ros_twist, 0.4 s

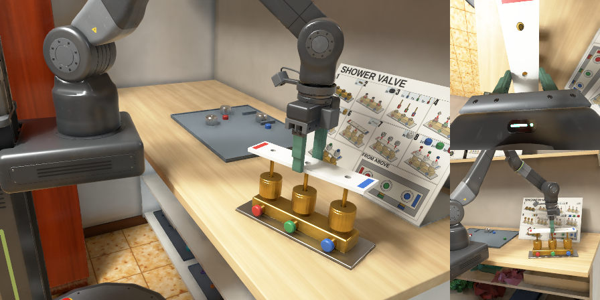R 449 -359 953, 0 0 -100, 90 43 0, 58. Base. Camera 53 -951 1258, 33 86 -38, 94 -34 2

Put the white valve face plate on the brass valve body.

twist: {linear: {x: 0.000, y: 0.000, z: -0.090}, angular: {x: 0.00, y: 0.00, z: 0.00}}
gripper: {position: 0.049}
cmd_vel: {linear: {x: 0.000, y: 0.000}, angular: {z: 0.000}}
